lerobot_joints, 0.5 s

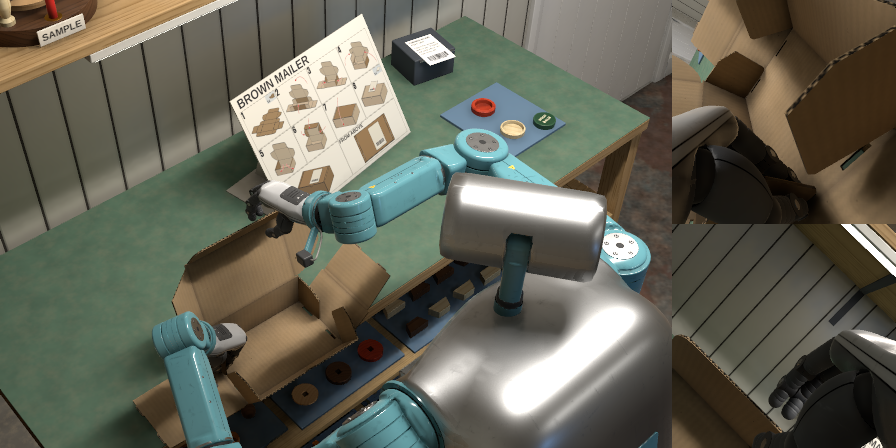R joints 102 9 -81 103 26 -90 81, 580 60 1056, 49 8 -87, 86 12 49, 24, tips 15 27 125, 21 66 125, 4 66 125. L joints 43 26 -19 92 61 -85 -65, 556 192 799, 25 5 -97, -10 99 2, 0, tips 15 -38 124, 20 -49 125, 4 -51 124. Torso joints 227. Base. Camera -410 734 2197, 55 -46 -69, -65 -76 -1
{"right_j1.pos": 102.0, "right_j2.pos": 8.6, "right_j3.pos": -81.4, "right_j4.pos": 103.1, "right_j5.pos": 26.3, "right_j6.pos": -90.1, "right_j7.pos": 81.4, "right_grip.pos": 25, "right_thumb_x.pos": 15.4, "right_thumb_y.pos": 27.1, "right_thumb_z.pos": 124.6, "right_index_x.pos": 21.1, "right_index_y.pos": 66.2, "right_index_z.pos": 125.4, "right_middle_x.pos": 4.3, "right_middle_y.pos": 66.0, "right_middle_z.pos": 125.3, "left_j1.pos": 43.0, "left_j2.pos": 25.7, "left_j3.pos": -19.2, "left_j4.pos": 91.9, "left_j5.pos": 60.8, "left_j6.pos": -85.1, "left_j7.pos": -65.3, "left_grip.pos": 0, "left_thumb_x.pos": 14.6, "left_thumb_y.pos": -37.7, "left_thumb_z.pos": 124.0, "left_index_x.pos": 20.4, "left_index_y.pos": -48.7, "left_index_z.pos": 125.1, "left_middle_x.pos": 4.1, "left_middle_y.pos": -50.7, "left_middle_z.pos": 123.7, "t1.pos": 227.0, "forward.pos": 0.0, "left.pos": 0.0, "turn_left.pos": 0.0}

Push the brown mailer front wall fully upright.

{"right_j1.pos": 102.5, "right_j2.pos": 8.3, "right_j3.pos": -81.1, "right_j4.pos": 103.0, "right_j5.pos": 26.8, "right_j6.pos": -90.9, "right_j7.pos": 81.0, "right_grip.pos": 25, "right_thumb_x.pos": 15.6, "right_thumb_y.pos": 27.1, "right_thumb_z.pos": 124.6, "right_index_x.pos": 21.1, "right_index_y.pos": 66.3, "right_index_z.pos": 125.4, "right_middle_x.pos": 3.8, "right_middle_y.pos": 66.7, "right_middle_z.pos": 125.3, "left_j1.pos": 42.7, "left_j2.pos": 25.5, "left_j3.pos": -19.7, "left_j4.pos": 89.9, "left_j5.pos": 60.3, "left_j6.pos": -84.5, "left_j7.pos": -66.4, "left_grip.pos": 0, "left_thumb_x.pos": 19.2, "left_thumb_y.pos": -66.1, "left_thumb_z.pos": 110.9, "left_index_x.pos": 18.8, "left_index_y.pos": -30.3, "left_index_z.pos": 115.9, "left_middle_x.pos": 4.7, "left_middle_y.pos": -43.4, "left_middle_z.pos": 120.2, "t1.pos": 226.2, "forward.pos": 0.0, "left.pos": 0.1, "turn_left.pos": 0.0}
